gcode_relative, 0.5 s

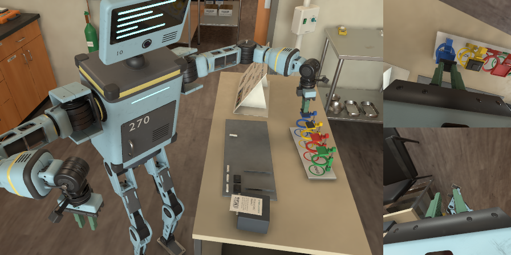R 334 -403 205, 0 -2 -100, -80 -59 1, 29. L 393 673 168, 8 7 -99, 74 -68 1, 19. Base. Camera 968 -537 992, -60 52 -60, 66 75 -1

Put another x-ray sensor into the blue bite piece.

T2 G91 G1 X1.4 Y6.5 Z-1.4 A0.0 B0.0 C0.0 S0.0
